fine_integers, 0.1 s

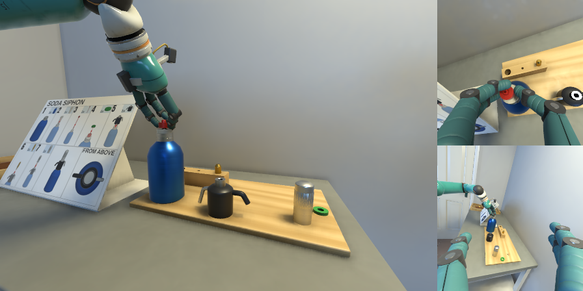R 450 -249 359, 32 95 -7, 90 -28 33, 126, tips 0 -75 146, 12 74 147, -12 74 147. L 511 303 193, 65 14 -75, -14 -94 -31, 12, tips 0 15 145, 12 -6 143, -12 -23 148. Base. Head 23 8. Camera 187 36 197, 91 39 -15, 39 -92 0
45014,-24897,35938,-13608,-13836,-16292,12610,0,-7489,14558,1151,7362,14675,-1152,7362,14674,51095,30305,19302,-27041,3555,-9758,1207,0,1463,14461,1151,-638,14268,-1152,-2268,14752,0,0,0,4029,1458

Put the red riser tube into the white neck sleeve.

45024,-24885,35955,-13609,-13838,-16292,12610,0,-7487,14560,1151,7360,14675,-1151,7360,14675,51097,30324,19162,-27043,3564,-9726,3004,0,2672,14513,1152,-2046,14472,-1152,-2918,14646,-5,-1,0,4011,1455
